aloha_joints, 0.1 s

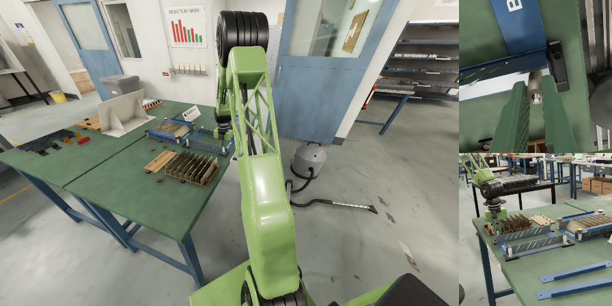R joints 14 34 109 0 37 33, 777 -174 41, 0 0 -100, -73 -68 0, 14. Torso joints 542. Base. Camera 18 156 628, 72 -35 -60, -44 -90 0
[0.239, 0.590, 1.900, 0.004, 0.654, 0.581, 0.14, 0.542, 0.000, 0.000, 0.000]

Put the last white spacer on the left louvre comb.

[0.239, 0.599, 1.906, 0.004, 0.638, 0.581, 0.00, 0.542, 0.000, 0.000, 0.000]
